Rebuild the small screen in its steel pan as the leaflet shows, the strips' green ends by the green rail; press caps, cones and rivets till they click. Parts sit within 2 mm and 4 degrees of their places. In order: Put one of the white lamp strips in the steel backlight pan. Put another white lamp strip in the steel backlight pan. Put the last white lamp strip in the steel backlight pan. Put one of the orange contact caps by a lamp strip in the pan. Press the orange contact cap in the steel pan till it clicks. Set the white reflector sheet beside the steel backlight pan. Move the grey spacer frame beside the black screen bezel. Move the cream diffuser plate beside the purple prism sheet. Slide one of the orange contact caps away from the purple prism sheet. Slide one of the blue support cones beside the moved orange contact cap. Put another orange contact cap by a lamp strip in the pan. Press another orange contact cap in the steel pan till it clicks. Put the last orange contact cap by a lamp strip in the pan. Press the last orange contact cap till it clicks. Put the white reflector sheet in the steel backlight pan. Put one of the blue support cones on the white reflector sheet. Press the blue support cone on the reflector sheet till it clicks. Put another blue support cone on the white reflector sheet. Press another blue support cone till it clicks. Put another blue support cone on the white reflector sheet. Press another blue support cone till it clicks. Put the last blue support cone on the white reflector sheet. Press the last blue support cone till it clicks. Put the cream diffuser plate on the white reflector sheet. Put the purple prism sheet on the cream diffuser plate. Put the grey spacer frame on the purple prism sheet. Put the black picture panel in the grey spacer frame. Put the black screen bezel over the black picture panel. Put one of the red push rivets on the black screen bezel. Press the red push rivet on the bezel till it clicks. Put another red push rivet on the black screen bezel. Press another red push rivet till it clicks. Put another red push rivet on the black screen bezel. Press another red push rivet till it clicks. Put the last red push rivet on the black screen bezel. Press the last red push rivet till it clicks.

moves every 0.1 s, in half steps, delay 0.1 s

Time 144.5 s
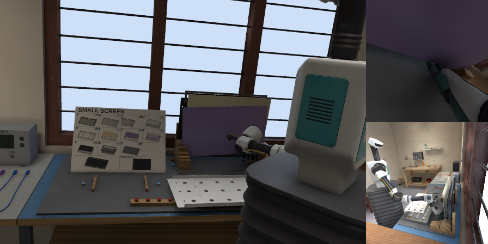C515 R592651620499600496525504597030t556603575i527644596m505654602r482645598l461622585e622595525

R500486502494500501500
R499486504494500501500t500501498i500502498
R501486504493500503500i500501498
R501486506495500503500t500502497i500501499
R500484508495500503500t500502497
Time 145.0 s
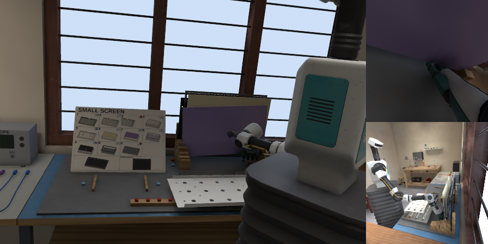C515 R592650620497599490525511596030t556603575i526643598m505654602r482645598l461622585e621593528

R500484508494500501500i501501498
R499486504491500502500t501501498
R500492500t499501498
R501494504496500501500t499500500
R503498507i500501499
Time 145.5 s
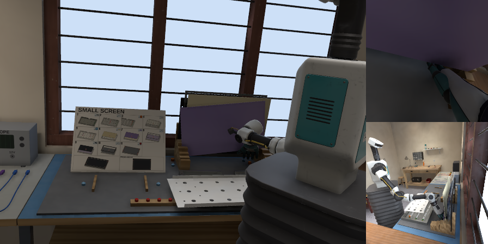C515 R592648622496599485525516596028t556605572i527643597m505654602r482645598l461622585e621591531

R502504509t500499502
R503512507
R502514502
R500514498
R499508496
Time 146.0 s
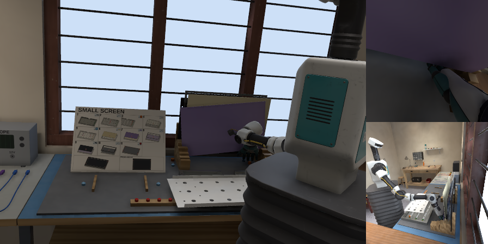C515 R593651624496599483525517595029t555604574i527644597m505654602r482645598l461622585e618589533

hold
hold
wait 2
R500498498502500500500
R499500496504500499500
R499502494509500498500
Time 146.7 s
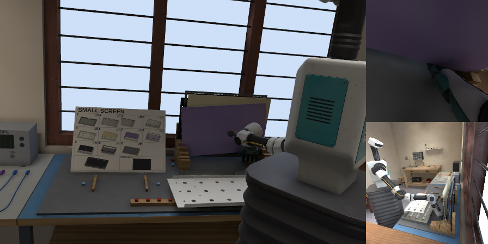C515 R593653624496599484525516596029t555604574i527644596m505654602r482645598l461622585e618589532

R498506491511500496500
R500508492513500497500i500500501
R499508494515500497500
R500510492515500495500
R498510491515500495500i500498502
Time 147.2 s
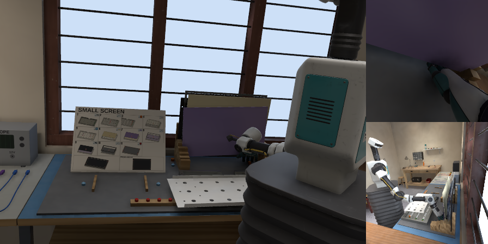C515 R593655623498600495525505597029t555604574i527644597m505654602r482645598l461622585e619592528

R498510491513500497500i500500499
R500508492515500497500i500498502
R500510492515500497500i500501498
R498512489515500495500i500502498
R496510489513500497500
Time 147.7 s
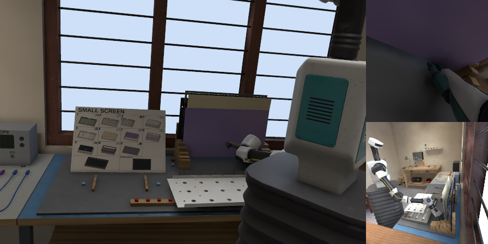C515 R592658622501600506525494597028t555604574i526642599m505654602r482645597l461622585e620596523

R495506478511500498500i500502498
R491502467506500499500
R489500457i500499500
R489498457
R489498457
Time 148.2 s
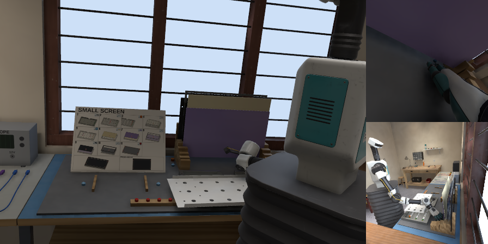C515 R591660615503599514525486596029t555604574i526643597m505654601r482645597l461622585e621600517

R489498457500500500500
R489496459
R490498463
R492498470
R495498478
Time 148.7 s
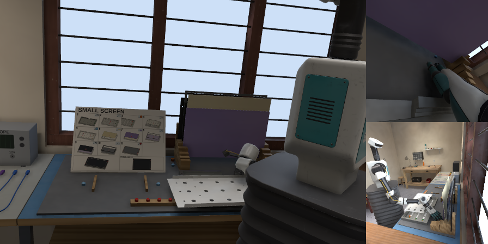C515 R588660606503599514525486596029t555604574i526643596m505654601r482645597l461622585e624604509

R497498487m499499501
hold
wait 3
R498496498
Rm499499502
R500488500r501499500
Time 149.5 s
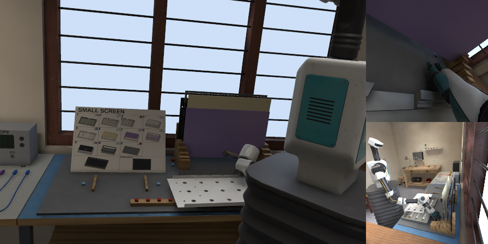C515 R588660604503599514525486596029t555604574i526643596m504654601r482645597l461622585e624604507

R500480502
R501474504m500497503r501500500
R500470502m501500500r500501500
R496458501500494500500m501501498
R488444499500488500500
